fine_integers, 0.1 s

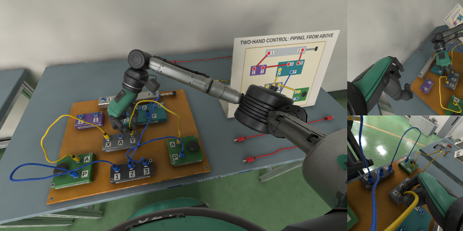R 394 71 884, -23 -9 -97, -36 93 0, 7, tips 15 33 125, 24 52 126, 6 56 126, -10 40 66, -21 39 59. L 428 317 1134, 12 -28 -95, -82 51 -26, 25, tips 17 -19 107, 16 -74 107, 6 -44 74, -10 -40 66, -21 -39 60. Base. Head -11 49. Camera 117 -15 1315, 57 -13 -81, -20 -98 2
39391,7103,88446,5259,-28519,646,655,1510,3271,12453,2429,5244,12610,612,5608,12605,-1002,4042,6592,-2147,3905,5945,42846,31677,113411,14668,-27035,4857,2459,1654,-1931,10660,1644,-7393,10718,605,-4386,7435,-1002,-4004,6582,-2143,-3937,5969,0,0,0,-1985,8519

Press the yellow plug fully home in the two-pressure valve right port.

39438,7039,88205,5257,-28518,655,0,1561,4539,12160,2233,4661,12364,611,5129,12352,-1002,4042,6392,-2082,3904,5792,42847,31668,113413,14690,-27004,4864,2490,1635,-1963,10693,1640,-7444,10759,606,-4394,7434,-1005,-4005,6578,-2097,-3939,5946,-1,0,0,-1979,8519
